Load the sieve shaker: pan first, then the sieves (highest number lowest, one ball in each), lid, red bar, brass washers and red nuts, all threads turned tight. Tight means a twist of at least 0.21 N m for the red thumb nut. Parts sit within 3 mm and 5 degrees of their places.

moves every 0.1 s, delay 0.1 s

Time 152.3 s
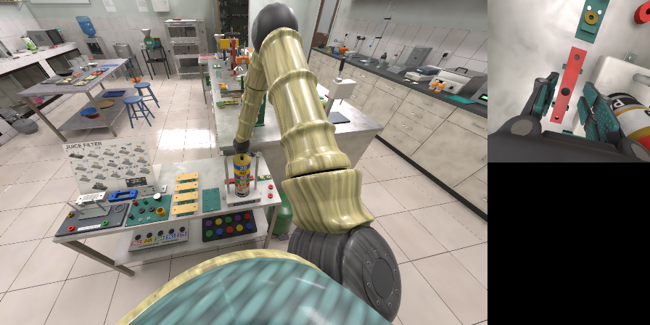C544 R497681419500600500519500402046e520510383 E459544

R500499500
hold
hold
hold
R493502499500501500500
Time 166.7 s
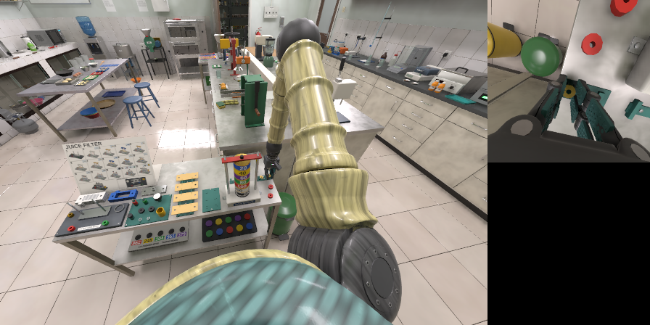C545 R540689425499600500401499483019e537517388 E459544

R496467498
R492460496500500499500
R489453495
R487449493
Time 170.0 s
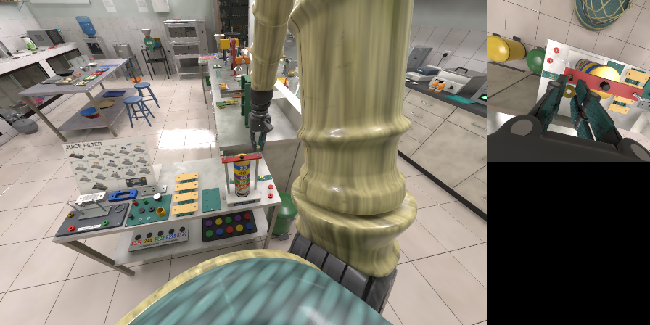C544 R515610399500600500401500483019e515457325 E459544

R501503494
R501503495
R501503495
R501503495
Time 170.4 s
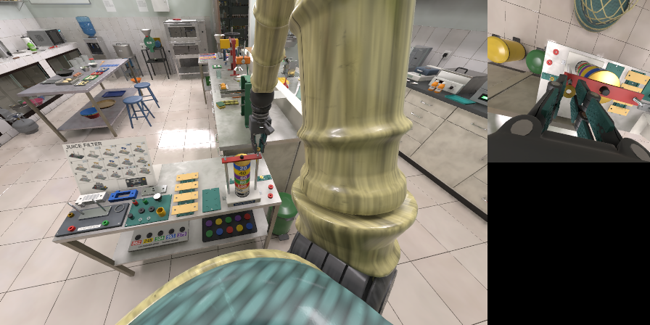C544 R516611396500600500401500483019e516457325 E459544

R501502495
R500503496
R500504497
R500505499
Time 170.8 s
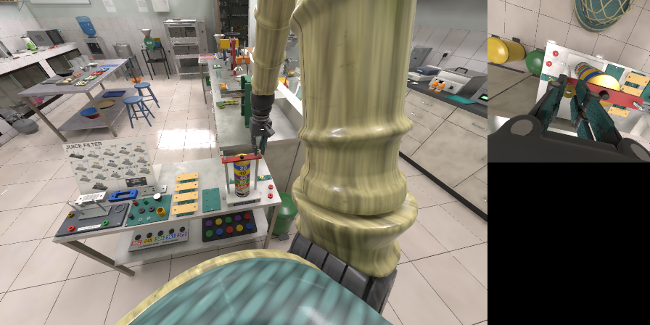C544 R516613395500600500401500483019e516457325 E459544

R500506500
R500506499
R500505499
R500505499
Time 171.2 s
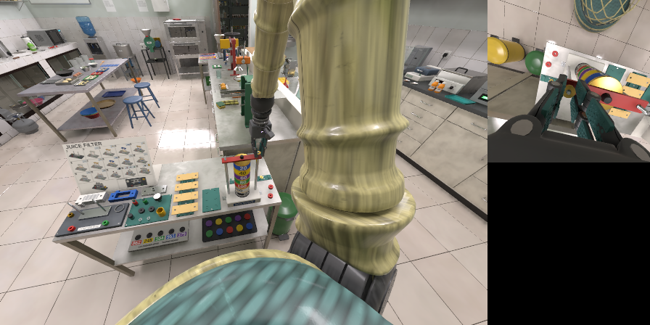C544 R516615394500600500401500483018e516458327 E459544

R500505500
R500506500
R500504500
hold
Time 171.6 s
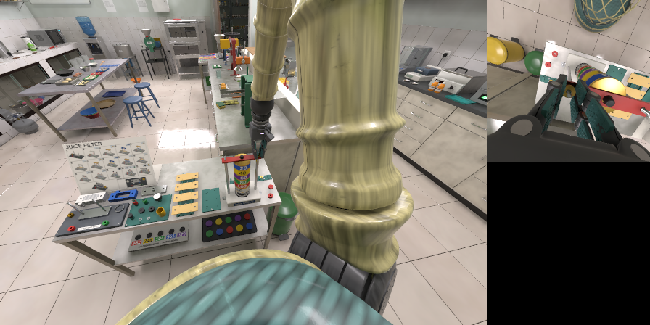C544 R516618395500600500401500483018e516459329 E459544

R499500499
hold
hold
R500499500500500500515
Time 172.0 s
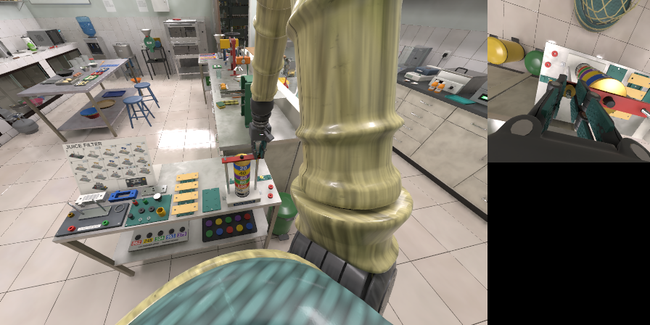C544 R516618395500600500401500483018e516459330 E459544

hold
hold
hold
hold
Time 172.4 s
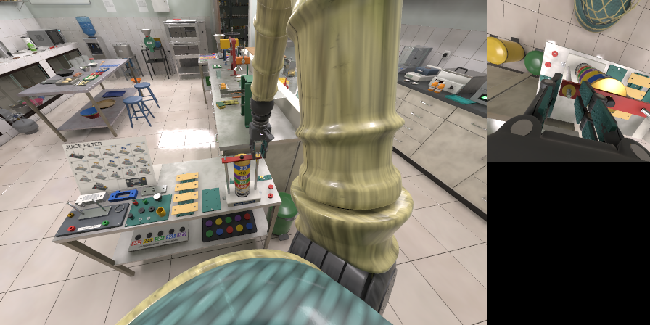C544 R516618395500600500401500483034e516459329 E459544

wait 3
R500494500
R500488500
R500481499
R500477499
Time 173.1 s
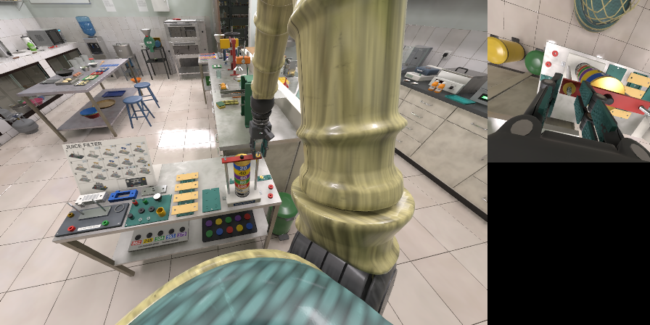C545 R516616395500600500401500483034e516458327 E459544

R500478503500505500500
R501484506500510500500
R502489509500513500500
R504492511500516500500
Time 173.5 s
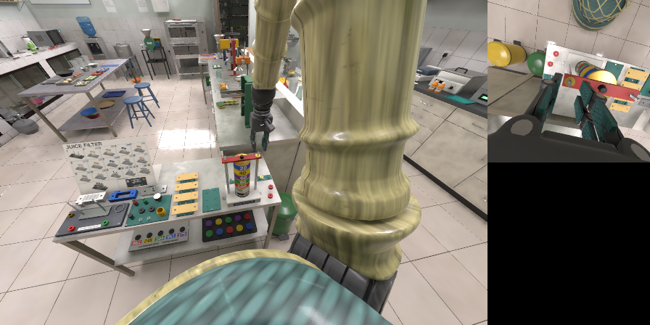C544 R517607396500600500400500490034e515455321 E459544

R505495512500518500500e481505502
R505498513500518499500e480507505
R504501514500519499500e483509509
R505504514500519500500e485509511
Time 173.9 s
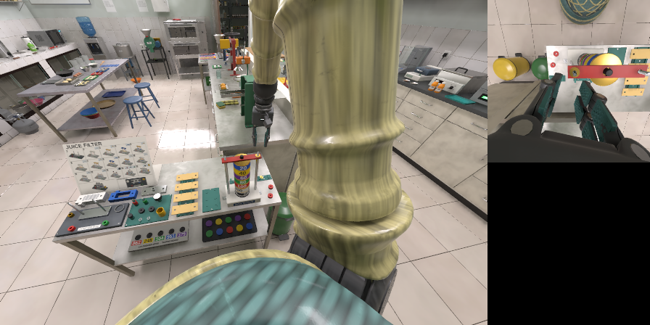C544 R519604401500600500401500516034e508457322 E459544

R507507514500519500500e485511514
R506510514500519500500
R506514514501519500500
R506518514501519499500
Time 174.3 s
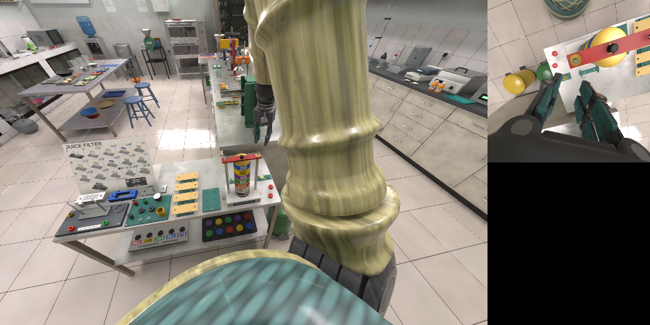C544 R521607407500600500410500543034e502462328 E459544

R507523513500519499500
R506527513500519500500
R506532513501519500500
R507536512501519500500
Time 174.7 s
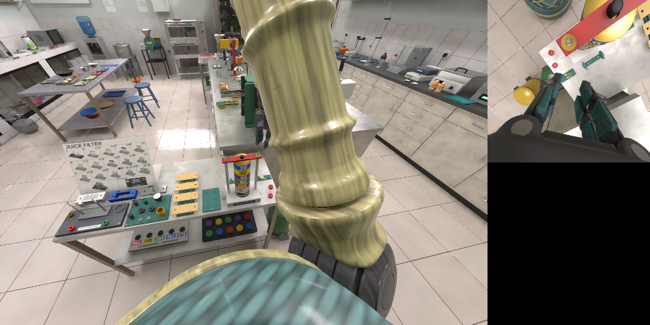C544 R524617413500600500426500567034e498469338 E459544

R507541512500519500500
R506545512500518500500
R506550511501518500500
R507553510501517500500
